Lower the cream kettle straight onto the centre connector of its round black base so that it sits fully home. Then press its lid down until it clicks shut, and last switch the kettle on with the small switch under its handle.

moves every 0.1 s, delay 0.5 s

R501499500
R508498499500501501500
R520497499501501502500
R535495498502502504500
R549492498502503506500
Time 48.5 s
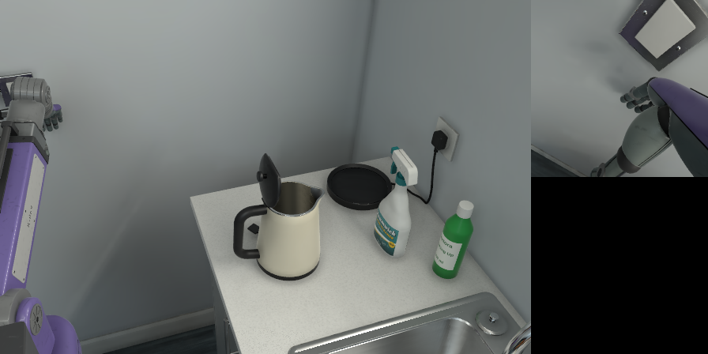C539 R358705538500600500470500595093t515490622i521603619m504605623r487605619l472601598e371665489

R560490495502504507500
R566489492502505508500
R568488486503506509500
R566488481503506509500
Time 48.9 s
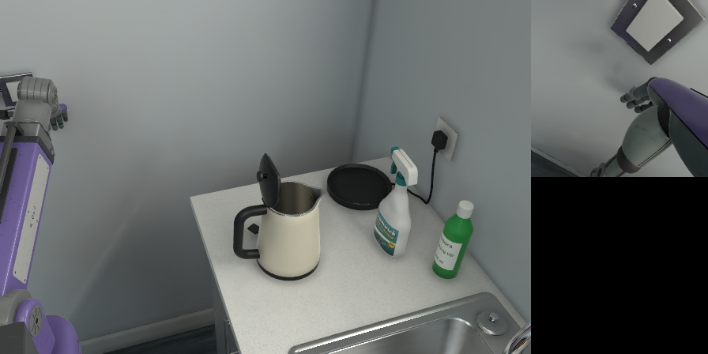C539 R363705538498600501471499596093t515490622i521603619m504605623r487605619l472601598e374665489

R563487476503506509500
R562486472503506510500
R559485467503506511500
R556484463503506511500
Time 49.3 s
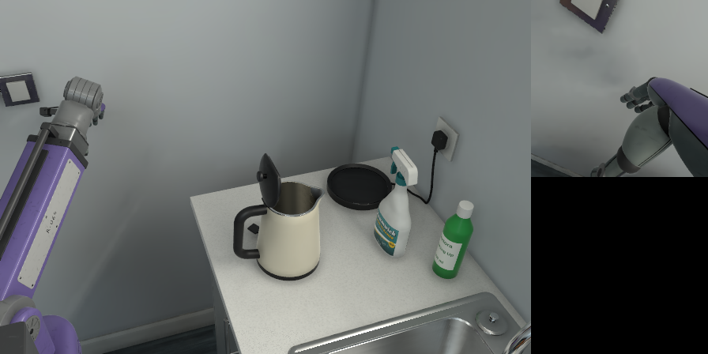C539 R388700535487599505477492597093t515490622i521603619m504605623r487605619l472601598e396663485

R553484459504507511500
R550484456504508512500
R547483451503508513500
R543483449503507514500
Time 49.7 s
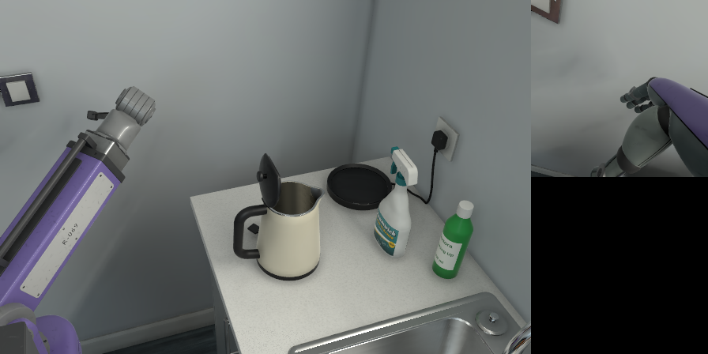C539 R415695525473595512488484598093t515490622i521603619m504605623r487605619l472601598e420662475

R539484447504508515500
R537484444505509516500
R533485442505509517500
R531487441504509518500
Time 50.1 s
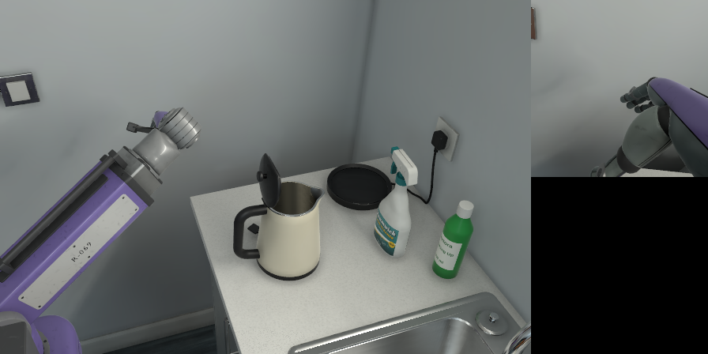C539 R436687507458588522502477597093t515490622i521603619m504605623r487605619l472601598e441662457

R530490440505510519500
R530494438506511521500
R530502440506512523500
R532512443507513525500
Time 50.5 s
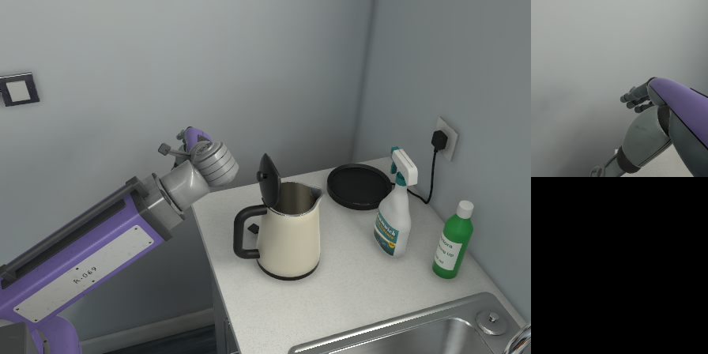C539 R453680484444575534519472594093t515490622i521603619m504605623r487605619l472602598e456662435

R532527453507513524500
R532543463507512524500
R528555478506511521500
R523564492505509518500
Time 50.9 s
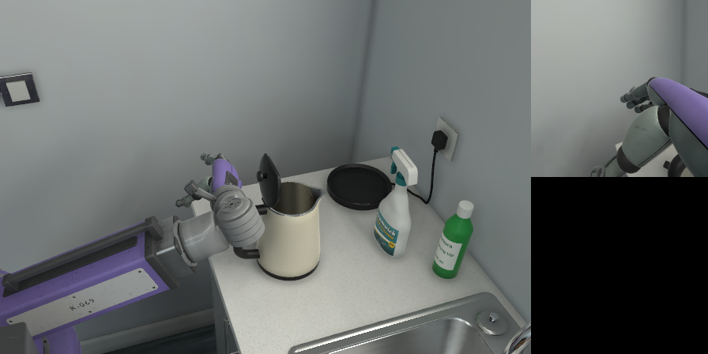C539 R465675459432553550542472586093t515490622i521603619m504605623r487605619l472602598e466667410

R515563503503507513500
R509556509501505509500
R504543510500504506500
R502530508500503504500
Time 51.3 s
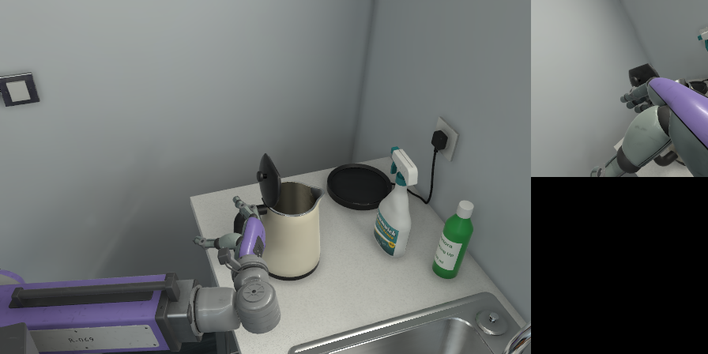C539 R479687440430522568565481573093t515490622i521603619m504605623r487605619l472602598e471685389

R500517505
hold
R499501501499500500500
hold
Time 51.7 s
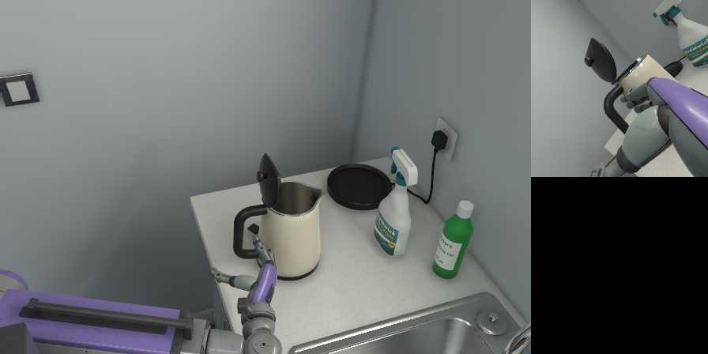C539 R485711441434505575575490566093t515490622i521603619m504605623r487605619l472602598e473711387

hold
hold
hold
R499499502
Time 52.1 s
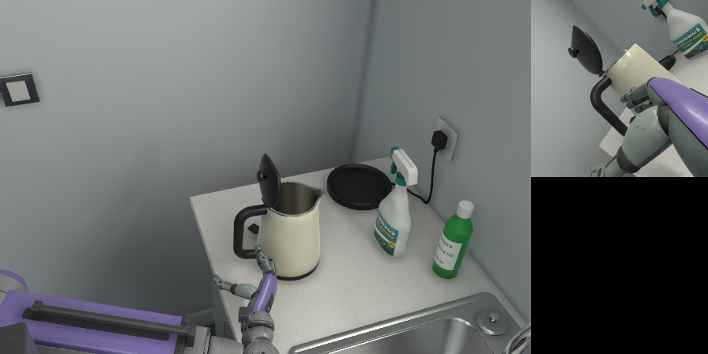C539 R486718442436503577576492564093t515490622i521603619m504605623r487605619l472602598e472718389

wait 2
R499499502
R498498511t500504500i500497501m500496500r500496500l500498501
R497497522500499500500t500507500i500494502m500493500r500493500l500495503
R495497532500498500500t500510500i500491503m500490500r500490500l500493504
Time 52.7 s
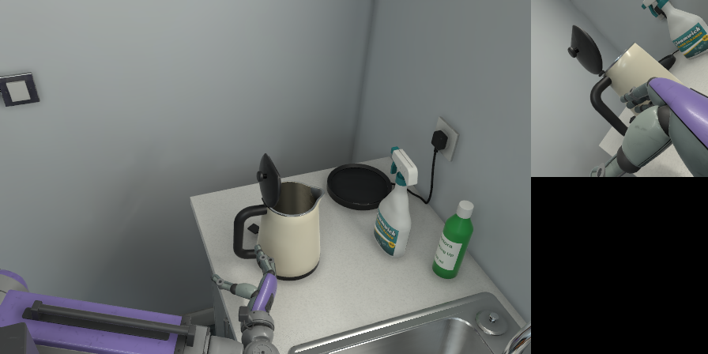C539 R486718443436503577576492564093t515490622i521603619m504605623r487605619l472602598e472718389

R494498537500498500500t500510500i500490503m500489500r500490500l500494503
R492498537500498499500t500511501i500495501m500497500r500495500
R490499534500497499500t500501500i500499500r500501500l501500500
R487500530499495500500t500501500i500499500m500498500r500499500l501498501
R485500528499493500500t500505500i500495501r500498500
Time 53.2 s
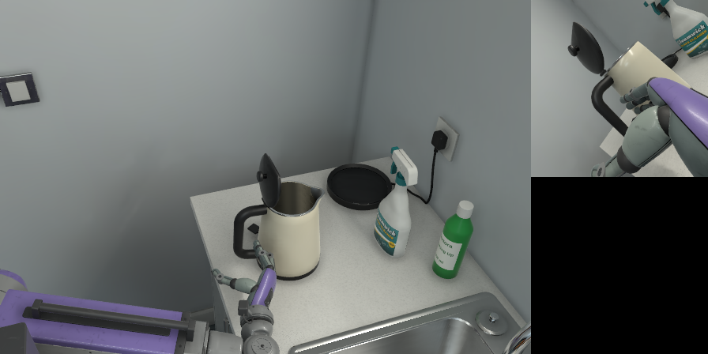C539 R485717447435503576576492565092t515494622i521601620m504602623r488602620l472599600e472718392

R485500526499493499500t500508500i500494501m500496500
R487500524500493497500t500500499i500499500m500499500r500499500
R492501516501495494500i500502500r500499500
R497501508503498491500t500495500
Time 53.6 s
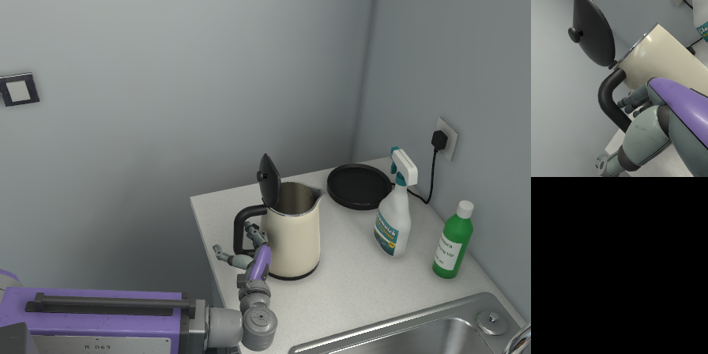C539 R482716462432504573573491568074t515505623i521593622m504594623r488594620l472594602e471717405

R500501502503500490500
R500501500503500490500
R500502500503500490500
R500502501503500490500
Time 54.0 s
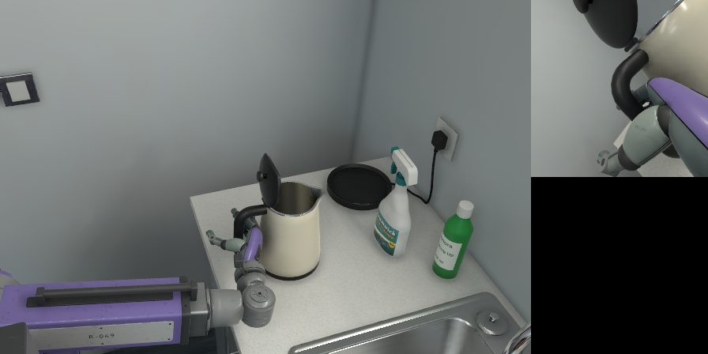C539 R476717473425505566565491575065t515509622i521588623m504591623r488592620l473592603e471717415

R500501501504500490500
R500501501504500490500
R500501501503500490500
R500501501503500490500
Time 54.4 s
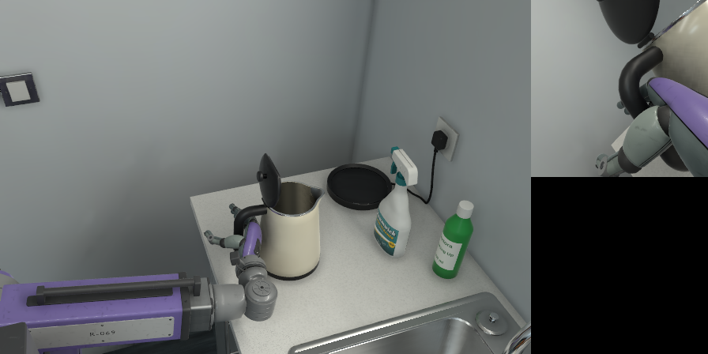C539 R476718475425513565562479576072t515504622i521591622m504591623r488591620l473592603e472717417

R500501500503500492500
R500501500502500494500
R499500500
hold
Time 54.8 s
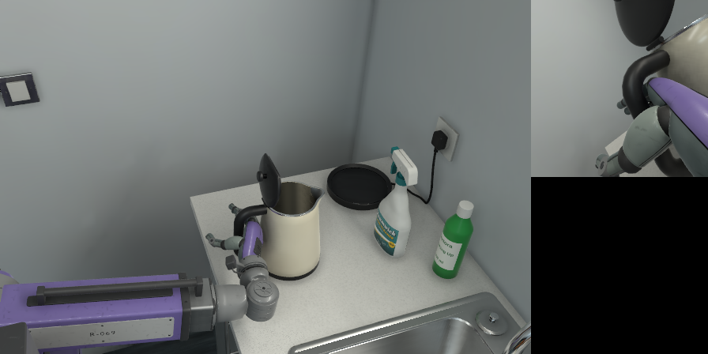C539 R476719475427521566558466574072t515504622i521591622m504591623r488591620l473592603e473718417

Rl499500500
hold
hold
Rt500514500m500485500
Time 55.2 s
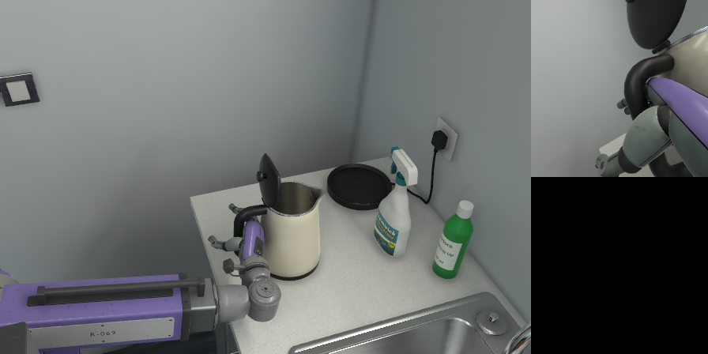C539 R477720475430526566553457573072t515504622i521591622m504591623r488591620l473592603e474718417

Rt500530500m499489502
Rt501538497m499491502
Rt503538492m499491501
Rt505533489m500489500
Rt504523489m500488499
Rt504515490m501488499
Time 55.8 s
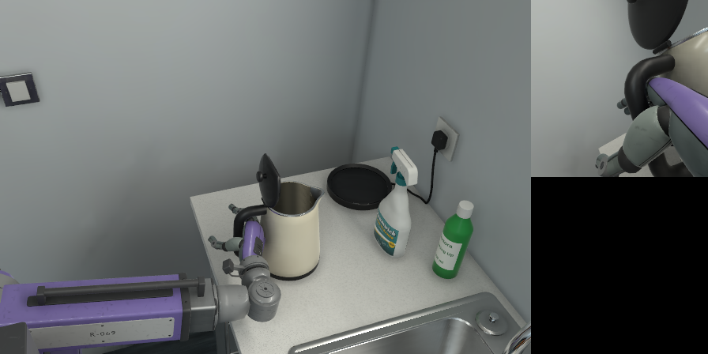C539 R477720475430526566553457573068t515506622i521591622m504588623r488591620l472591603e474718417

Rt503510490m501488498
Rm501488497
Rm500489497
Rm500493498
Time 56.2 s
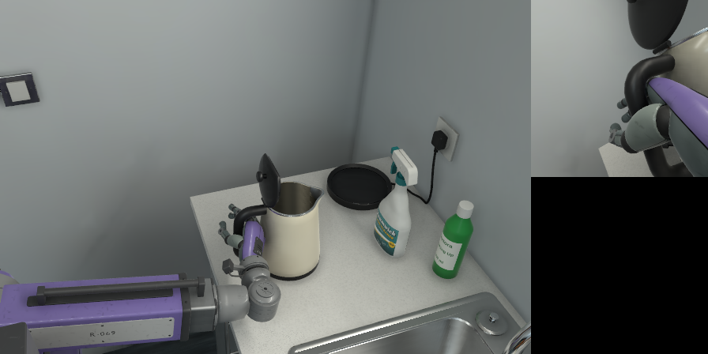C539 R476720475430526567553457573016t518551617i521591622m503574625r488591620l472591603e474718417

Rt500501499i500499500
hold
R500498501501500497500t499500500
R501495501502500495500i500501500
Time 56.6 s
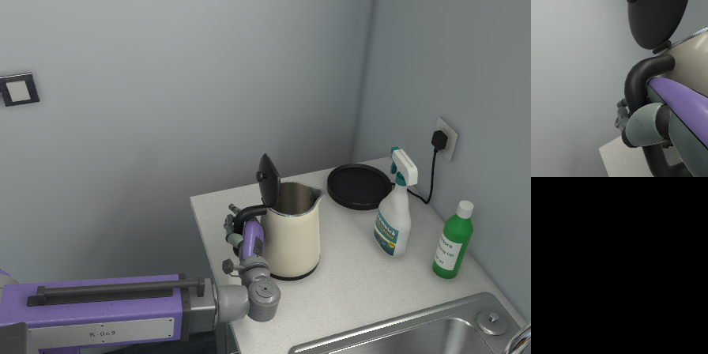C539 R476720475430526567553457573000t522567605i521591622m504559623r488591620l472591603e474718417

R502488503502499494500l500501500
R502477504502499493500
R505471512502500493500i501498500
R511469522501501494500t501500500
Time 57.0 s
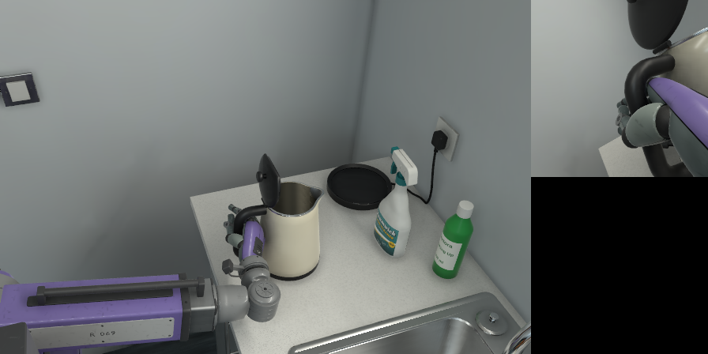C539 R476720475430527567553457573000t522568603i521590622m504552621r488591620l472591603e474718417

R517476534500503494500
R522487542500504494500
R524495546501504494500t500501500
R525497546501505494500t499501500i501500501
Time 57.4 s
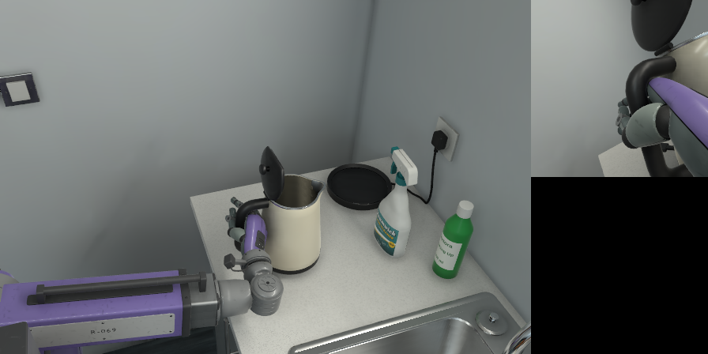C539 R478714477431527567552453572000t521568604i520592622m504552621r488591620l473590604e475715418

R526498546500505493500
R528498544500505493500
R530498544500505493500
R532497543500505493500
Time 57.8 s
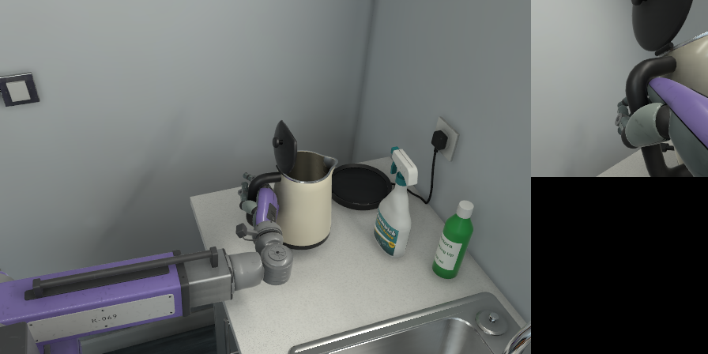C539 R486708492433527569554454570000t523568604i520590622m504552621r488591620l474590604e481709429

R532497541500505494500
R534497540500505494500
R535497539500506493500
R536497537499506493500
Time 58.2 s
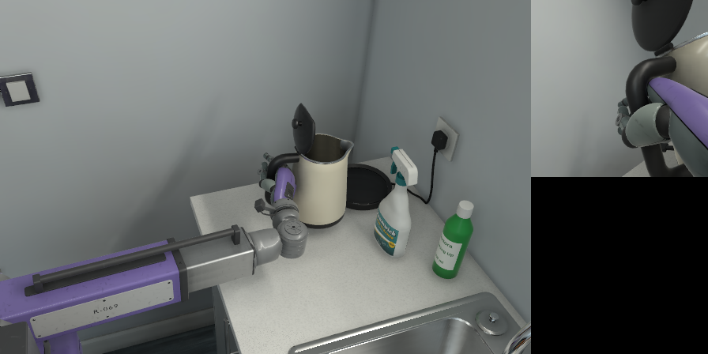C539 R498708511437526573558454567000t522568604i520592622m504552621r488591620l474590604e491709445

R534497534499505493500
R530497529499504493500
R523496522
R517496515500503493500
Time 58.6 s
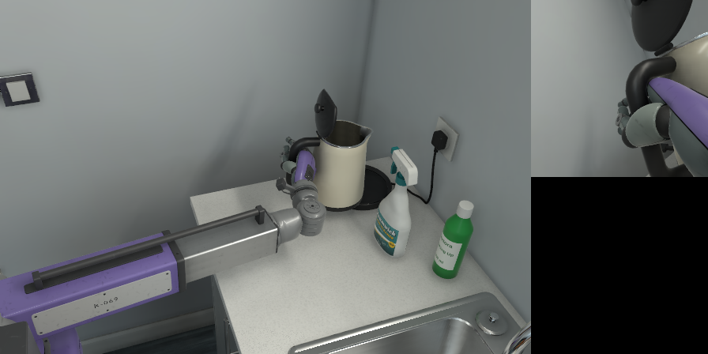C539 R512708529440526576561454564000t522568604i520592622m504552621r488591620l474590604e503710460

R510496507
R503496502
hold
R499496499498501492500
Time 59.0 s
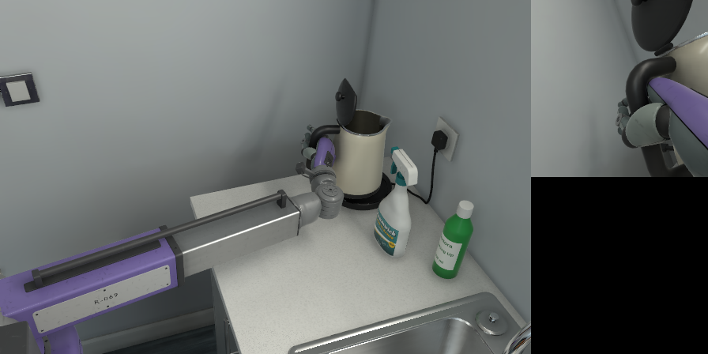C539 R526709543444527579564454561000t522568604i520592622m504552621r488591620l474590604e514710473

R500496498498501491500
R500496498498500491500
R499496498499500491500
R499496499499500492500
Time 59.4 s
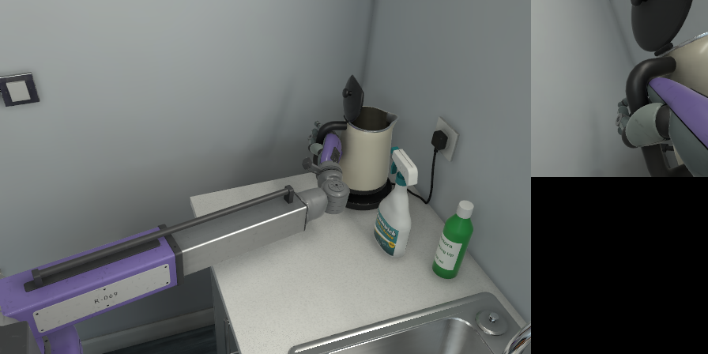C539 R530709547446526580565453560000t522568604i520592622m504552621r488591620l474590604e519710478

hold
R499497499
R500502497499500494500
R501507496499500495500
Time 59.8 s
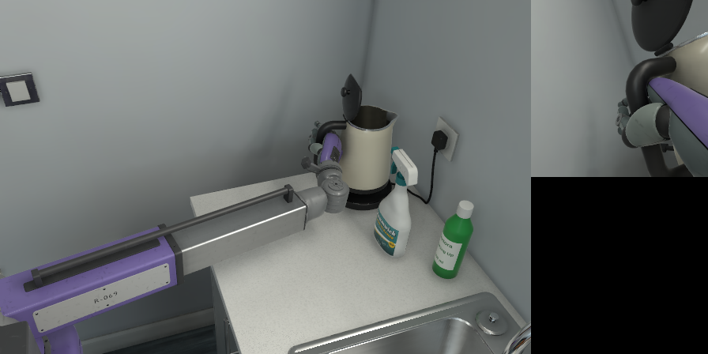C539 R530709546447529580564452560000t522568604i520592622m504552621r488591620l474590604e518710478

R501510497
R500510498
R499507499499500495500
R499504499
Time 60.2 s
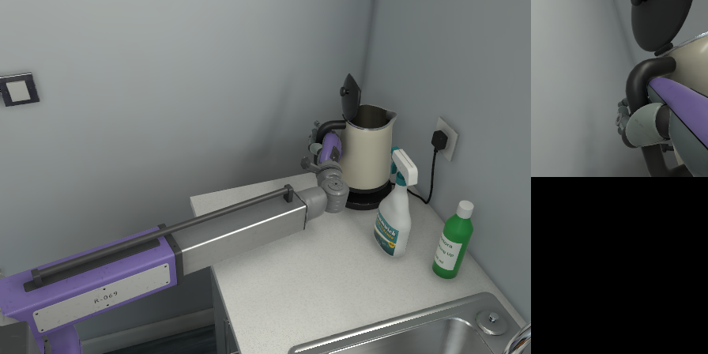C539 R530709546447529580563451560000t522568604i520592622m504552621r488591620l474590604e518710478

R499500499498500496500
R499498499498500497500
R499497499498500498500
R499498499498500499500
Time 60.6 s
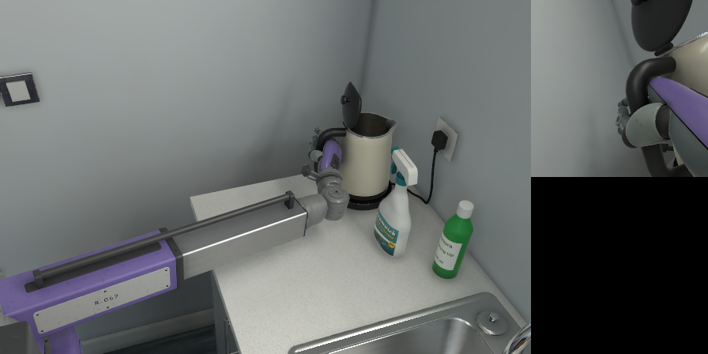C539 R530715546447528580564452560000t522568604i520592622m504552621r488591620l474590604e519714477

hold
R500498499499500498500t500501498
hold
Rt500501497
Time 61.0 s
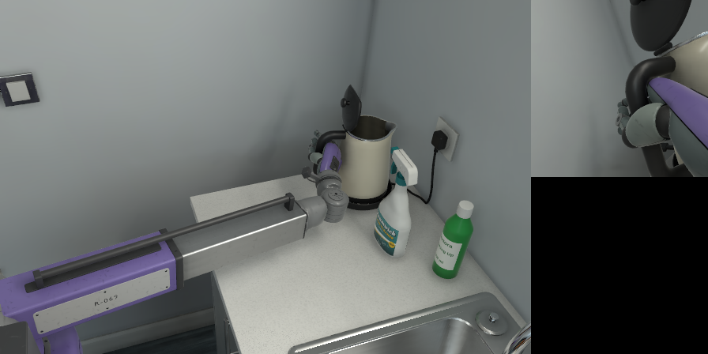C539 R530716546446528580565454560000t522568604i520591622m504552621r488591620l474591604e519716477

hold
R498499500500500507500t500500499l499500500
R498498500500500511500t500500501l500501500
R498498500498500511500t500499502i500501500m500501500r500501500
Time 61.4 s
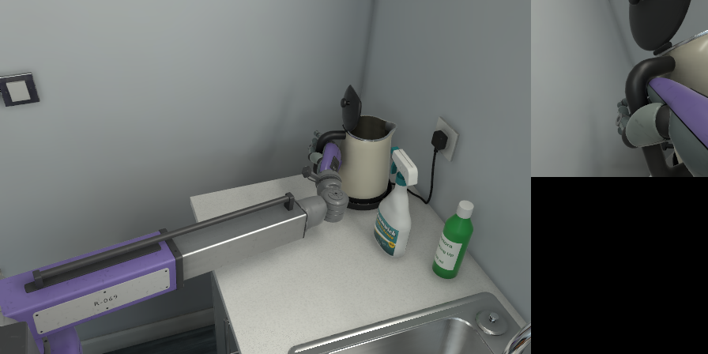C539 R530716546446528579566455560000t522568604i521591622m504552621r488591620l473591603e519716477

R498498499498500510500i500502500
R498497499498500511500t499492505i500503499m500504500r500503500l500501499
R498496500498499511500t496474514i500505499m500512502r500506500l499504498
R497496500498499511500t495462516i500508498m500520502r500509500l499506497
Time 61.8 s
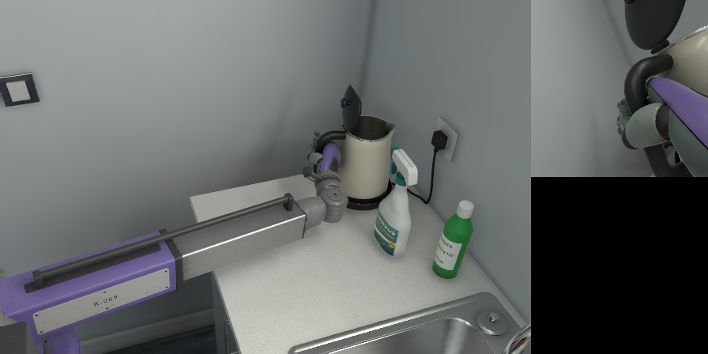C539 R530716546444523580569459560000t522568602i521590623m504552621r488591620l473592603e518716477

R497497499499500511500t495461513i500509498m500522502r500509500l499507496
R498497495499501511500t497468506i500508497m500516500r500505500l499506497
R500496489499503511500t498476503m500515500
R502496480499505509500t499482501i500502499m500514500r500503500
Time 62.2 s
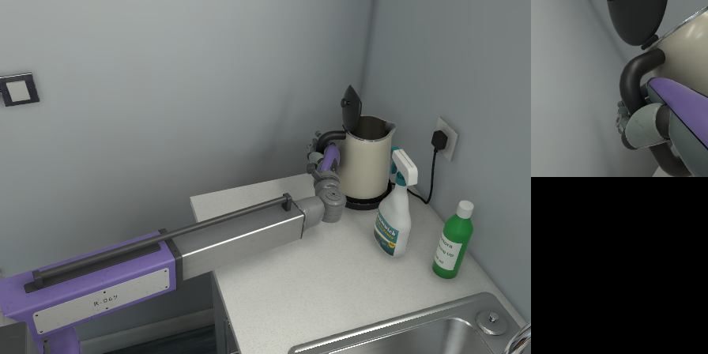C539 R529715545441516579574473561000t521564606i521593622m504554621r488593620l473593603e517716477

R504498470500508505500t500485500m500514500
R505499464501508502500t500487500m500512500
R505498460501507501500t500487500m500511500
R502490463497506497500t500488500m500511500
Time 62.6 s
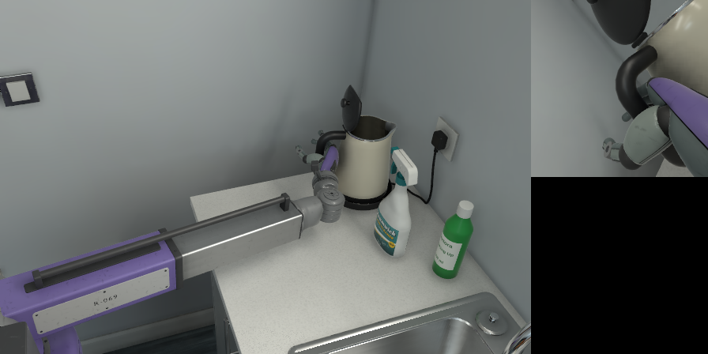C539 R529713544439508579578486561055t516520621i521603619m504578623r488603620l472601599e516715476

R496475469490505491500t500491500m500509500
R491462478483503485500
R490454484479503482500
R490454491477503481500
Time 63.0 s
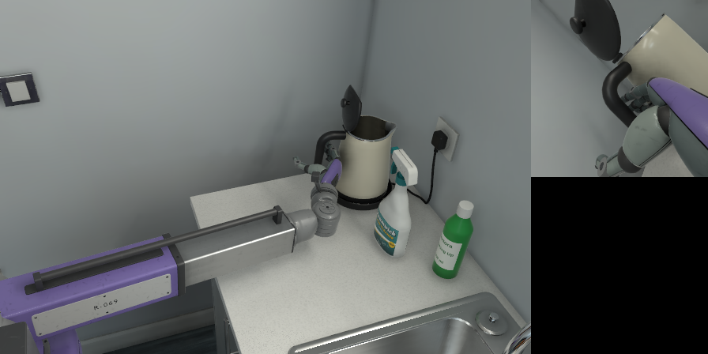C539 R531713532448503585585492552083t515501622i521603619m504595623r487606620l471601598e512715465

R492461500477503481500
R494471507477502480500
R496478512477502480500
R496481515477503481500
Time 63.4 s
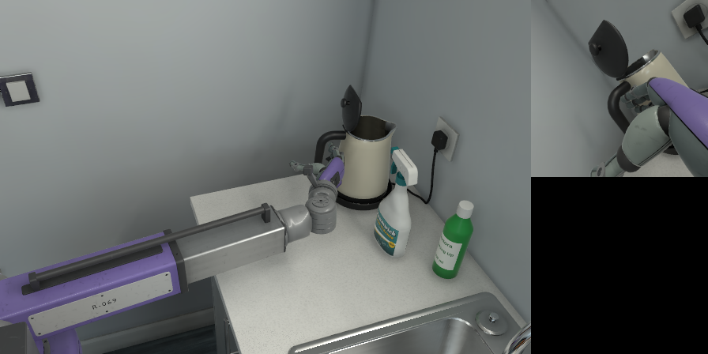C539 R530702520456525586587488548093t515490622i521603619m504605623r487606620l471602598e507701453

R496482516477503481500
R496483516477503480500
R496483516477503480500
R496485515478503481500
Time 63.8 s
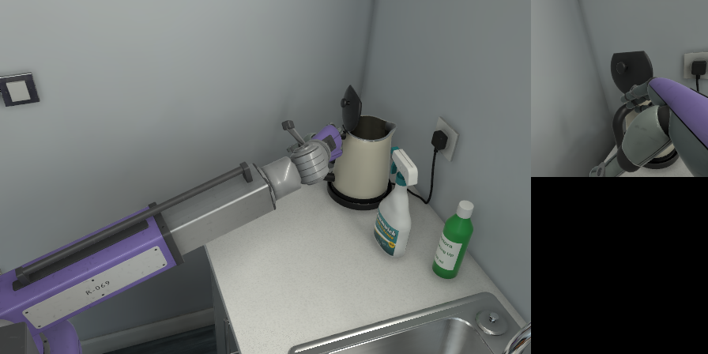C539 R528689519471563572584480550093t515490622i521603619m504605623r487606620l471602598e499674456

R497486514480503483500
R497489511483502486500
R497492508488501490500
R498496504493501494500
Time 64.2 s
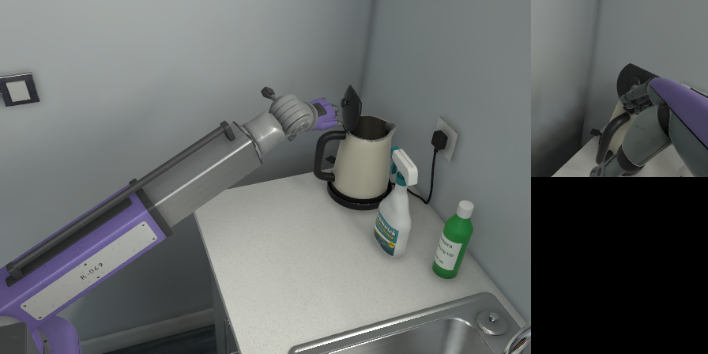C539 R528683525496588547580475554093t515490622i521603619m504605623r487606620l471602598e491657469

hold
R499499500499500499500
hold
hold
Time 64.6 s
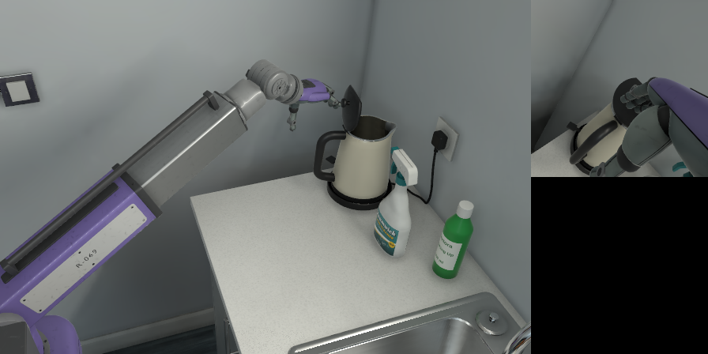C539 R528678530518596521576473559093t515490622i521604619m504605623r487606620l471602598e483647484

hold
hold
R499499499
hold
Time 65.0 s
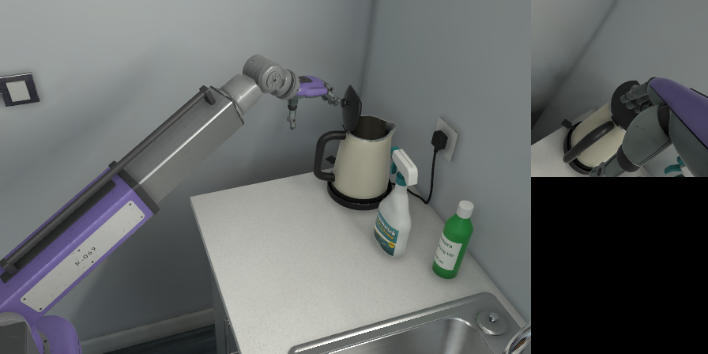C539 R528678530522596517576473559093t515490622i521604619m504605623r487606620l471602598e480646487

R499499499
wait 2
R509499500
R519500501
R528501502
R531501503
R533503504
R532505504
R530509504
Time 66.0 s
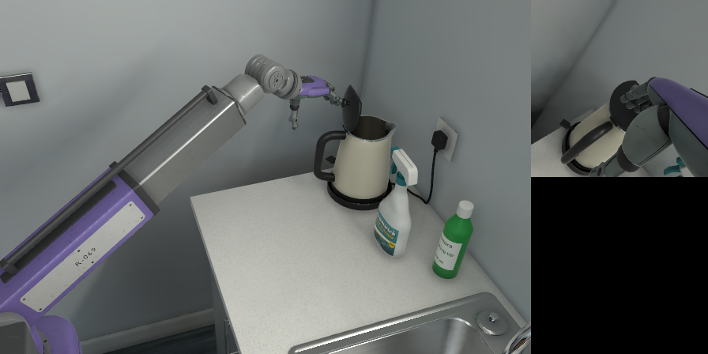C539 R530678530522596517576473560093t515490622i521604619m504605623r487606620l471602598e482646487

R527514504
R523519503
R519520502
R510519501
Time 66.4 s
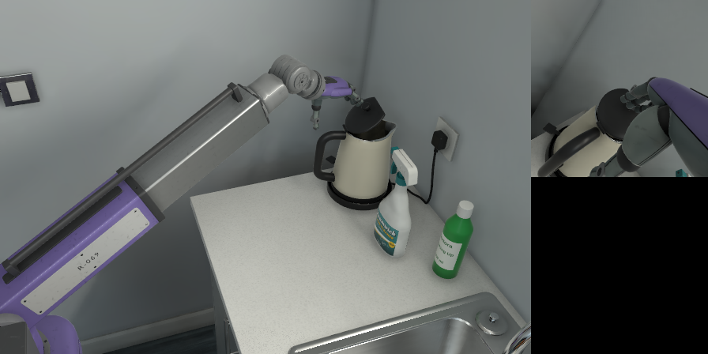C539 R544679532521596517576473560093t515490622i521604619m504605623r487606620l471602598e494647489

R503514501
R498511500
R497510500
R497509500
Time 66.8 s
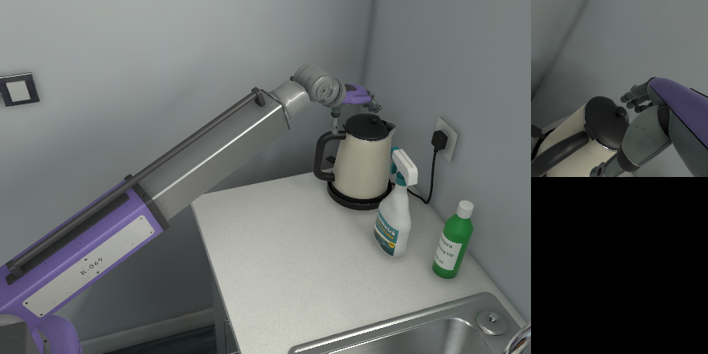C539 R555686533521596517576473560093t515490622i521604619m504605623r487606620l471602598e505651491

Rm500495501
Rm501492502
R500506502499500502500m501491503
Rm501490503
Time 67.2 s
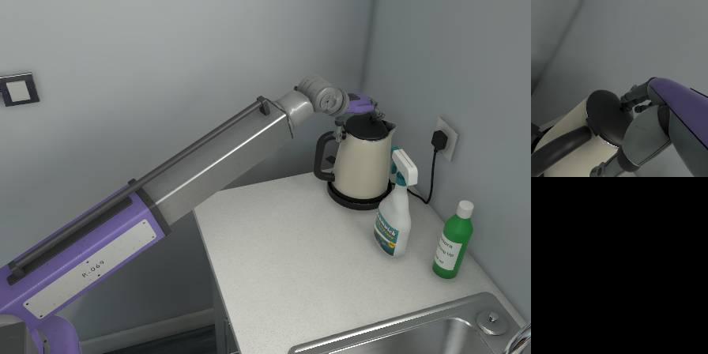C539 R557691533522596517575472559093t515490622i521604619m504608622r487606620l471602598e508657491

Rm501488503
R499500504m501487503
R496491508m501486504
R487489518498501503500m502486503
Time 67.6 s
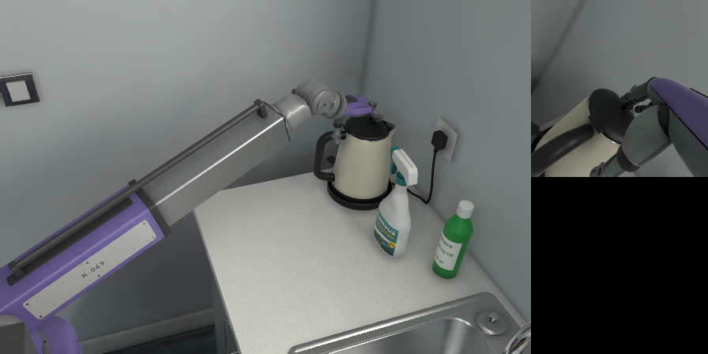C539 R556692533524595518575470559093t515490622i521604619m503611621r487606620l471602598e506659491

R474495530498502504500
R464502539498503504500m500502500
R459506545498504503500m499507499
R461516544497505503500m499508498
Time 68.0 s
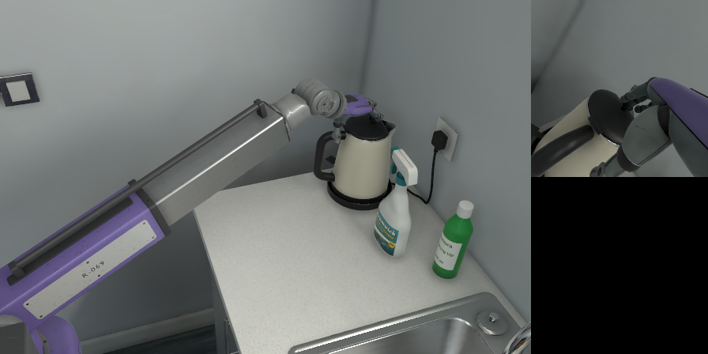C539 R556691534524595518575470559093t515490622i521603619m503608622r487606620l471602598e506659491

R467532537497505504500
R478546525498505504500
R489555513498505504500m500501500
R497557505498505503500
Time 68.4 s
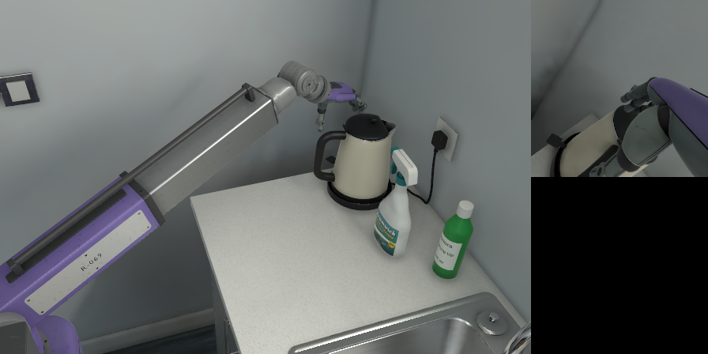C539 R545690547520597515579475557093t515490622i521604619m505598624r487606620l471602598e499655502

R499552502498504503500
R499543501
R499536500
R499530499
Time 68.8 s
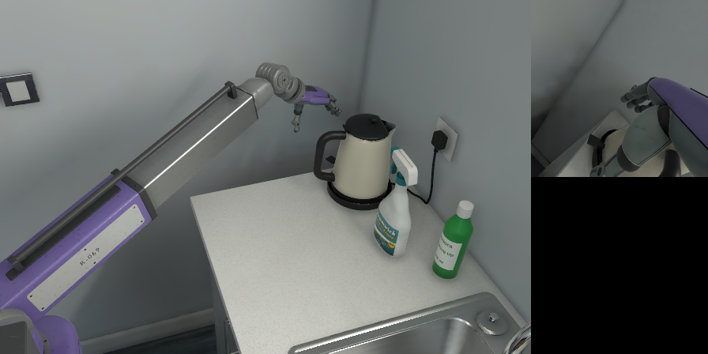C539 R533706561515598510584482551093t515490622i521604619m504605623r487606620l471602598e488664519

R499527499500501500500
R499523499
R499516500500500500500
R499511499
